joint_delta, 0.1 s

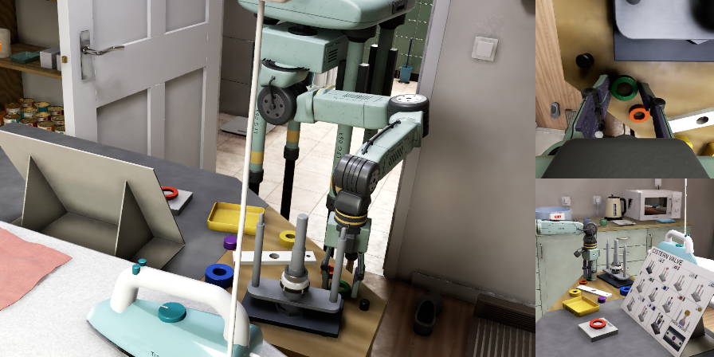R joints -89 99 93 91 -99 -87 -20, 630 375 22, 0 0 -100, 30 -95 0, 48. Torso joints 585. Camera 1670 732 760, -80 -42 -43, -50 86 8

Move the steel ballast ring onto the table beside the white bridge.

R500500500500500500500506
